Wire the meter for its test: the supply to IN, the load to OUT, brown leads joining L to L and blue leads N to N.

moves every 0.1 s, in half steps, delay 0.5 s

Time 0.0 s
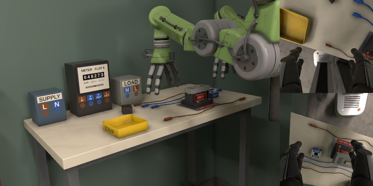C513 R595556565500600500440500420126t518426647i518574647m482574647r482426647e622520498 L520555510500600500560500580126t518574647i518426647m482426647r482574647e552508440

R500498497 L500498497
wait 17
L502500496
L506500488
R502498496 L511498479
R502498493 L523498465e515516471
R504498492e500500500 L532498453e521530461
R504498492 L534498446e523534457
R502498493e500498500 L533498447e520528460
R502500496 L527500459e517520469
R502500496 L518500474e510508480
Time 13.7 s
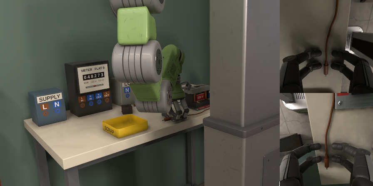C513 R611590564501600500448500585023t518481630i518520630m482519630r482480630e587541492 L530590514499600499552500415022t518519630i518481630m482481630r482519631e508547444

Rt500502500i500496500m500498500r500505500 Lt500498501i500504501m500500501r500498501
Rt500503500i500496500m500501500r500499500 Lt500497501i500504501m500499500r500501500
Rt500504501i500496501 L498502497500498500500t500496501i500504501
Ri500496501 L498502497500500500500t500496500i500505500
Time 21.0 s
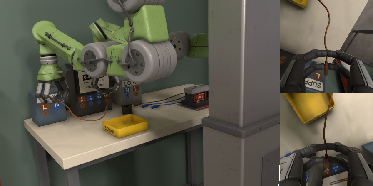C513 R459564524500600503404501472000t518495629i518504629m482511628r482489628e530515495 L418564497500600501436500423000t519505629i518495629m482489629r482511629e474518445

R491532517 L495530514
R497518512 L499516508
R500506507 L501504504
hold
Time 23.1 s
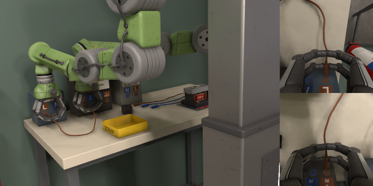C513 R444580526497600503417500445000t518495629i518504629m482511628r482489628e518515498 L411580503499600501417500444000t519505629i518495629m482489629r482511629e468523450

R498496507 L498496507
R498496507 L498496507
R498494507500500500500r500529477 L499496508
R497494510 L497496510
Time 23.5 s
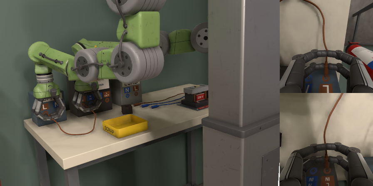C513 R443581528497600503417500445000t518495629i518504629m482511628r482489628e517514500 L410580505499600501417500444000t519505629i518495629m482489629r482511629e467522452

R495494514 L496496511
R494494515 L494496512
R495496514 L494496512
R494494515 L494494512
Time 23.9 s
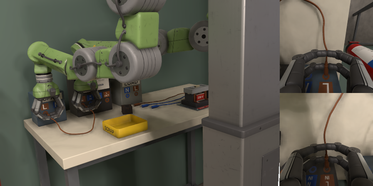C513 R442580529498600503417500445000t518495629i518504629m482511628r482489628e516512501 L409580506499600501417500444000t519505629i518495629m482489629r482511629e466522453

R493492518 L493494513
R490492520 L491494514
R491494522 L491494514
L493494513
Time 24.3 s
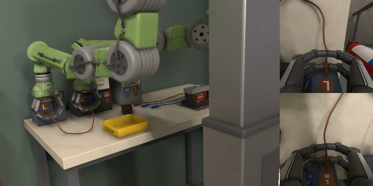C513 R441580530498600503417500445000t518495629i518504629m482511628r482489628e514511502 L408580507500600501417500444000t519505629i518495629m482489629r482511629e465521455

R495494514
hold
hold
R499496508 L498496507i500529474
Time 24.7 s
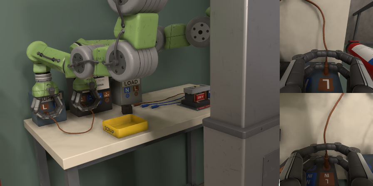C513 R440580531498600503417500445000t518495629i518504629m482511629r482489629e513509503 L407580508500600501417500444000t519505629i518495629m482489629r482511629e463520456

R502498503 L501498502
R504498499 L503498498
R504498499 L505498496
R504498499
hold
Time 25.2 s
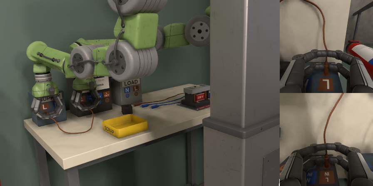C513 R440580531498600503417500445000t518495629i518504629m482511629r482489629e513509503 L407580508500600501417500444000t519505629i518495629m482489629r482511629e464521456

hold
Rt501517487i500474478m500473480r500527480 Lt500483486i500526477m500527479r500473479
R504498499503500500500t501505495i500489491m500485491r500515491 L504500499501500502500t500494494i500512490m500515491r500485491
R504500499504500502500t500491501i500508500m500502500r500498500 Lt500509500i500493499m500498499r500502499
